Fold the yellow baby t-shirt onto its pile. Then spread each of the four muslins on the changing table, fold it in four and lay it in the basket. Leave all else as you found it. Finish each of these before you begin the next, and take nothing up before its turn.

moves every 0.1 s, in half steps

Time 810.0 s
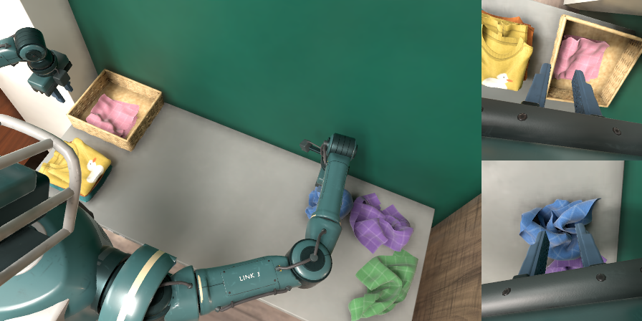C561 R575755377502600505538495592037e546699304 L388732429500600510538491592030e321684391

R492506564502500499500
R495504539
hold
R502500499502500499500
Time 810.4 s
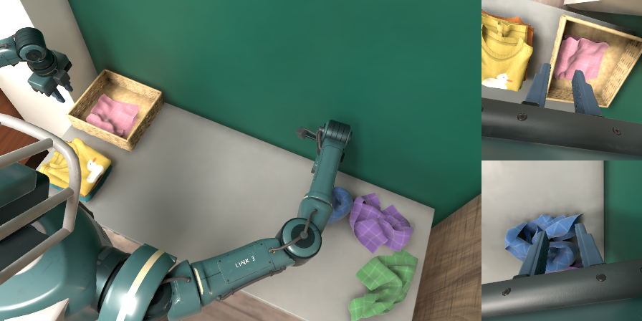C561 R574756386502600506538494592037e543700314 L388732429500600509538491592030e321684391

hold
R500500500502498499500
R503500501503486497500
R504500500505472496500
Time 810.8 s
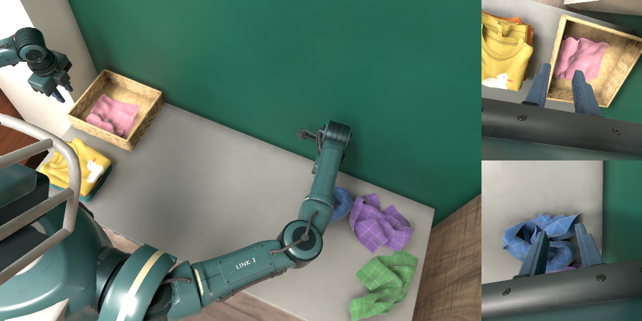C561 R574756386503600507534492594037e543700312 L388732429500600509538491592030e321684391

R505502502505466496500
R507504501504466494500
R507506501504466494500
R507506501506468493500
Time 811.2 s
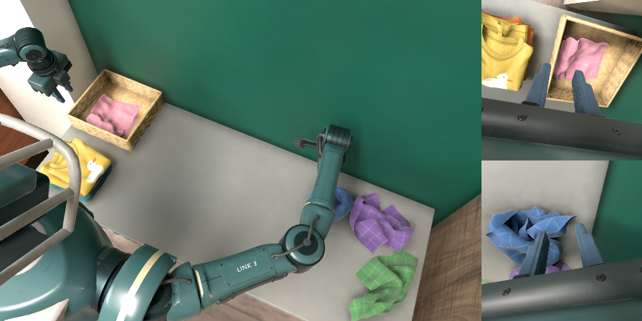C561 R575757386505599512508488599037e544701310 L388732429500600509538491592030e321684391

R505506502506470493500
R505506502504472494500
R505508502504472494500
R506510504504472494500
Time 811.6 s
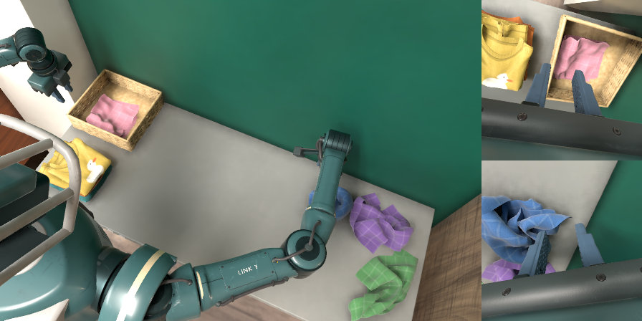C561 R577759387507598517485484598037e545701308 L388732429500600509538491592030e321684391

R506510504502474495500
R504510505501476493500
R503512503501476493500
R505512502502478495500
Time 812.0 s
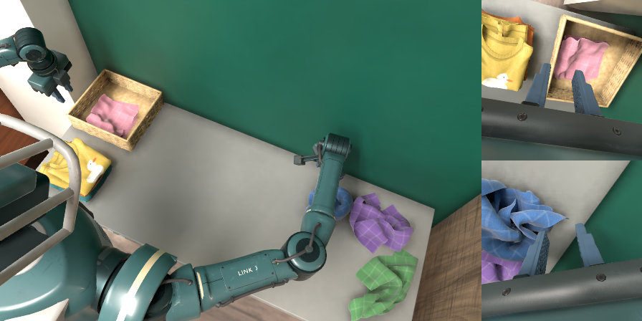C561 R578761387509598520466484593037e545703307 L388732429500600509538491592030e321684391

R506512504502478495500
R504514505502480495500
R504514505502482495500
R506514504500482496500
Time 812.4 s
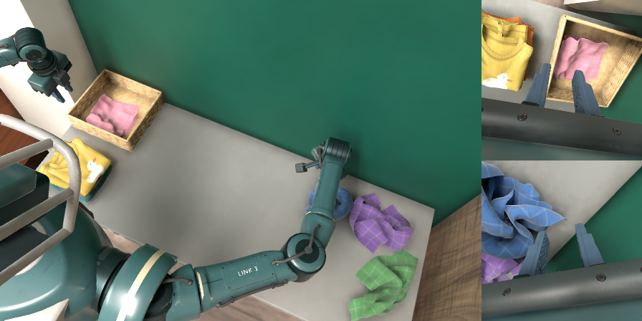C561 R579764388509597523452484586037e545704307 L388732429500600509538491592030e321684391

R504514505500482496500
R502516506500484496500
R504516505500486496500
R506516504498486496500
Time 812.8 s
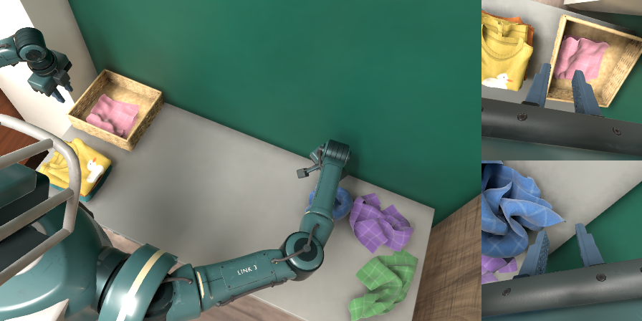C561 R580767389510597524441486580037e544705308 L388732429500600509538491592030e321684391

R504518505498488496500
R502520506498488496500
R502524506498488496500
R504528505499490498500
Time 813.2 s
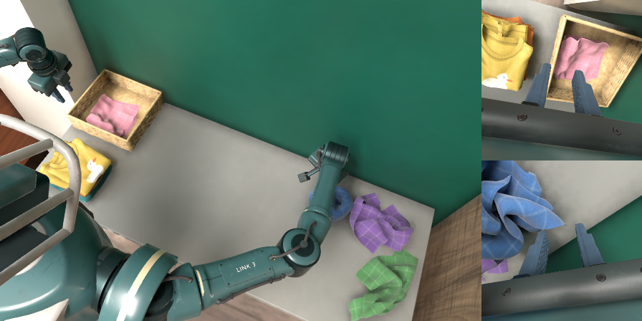C561 R581771390510597524434489574037e543707311 L388732429500600509538491592030e321684391

R505532507499492498500
R505532507499492498497
R505534507499492498500
R502532506499494498500
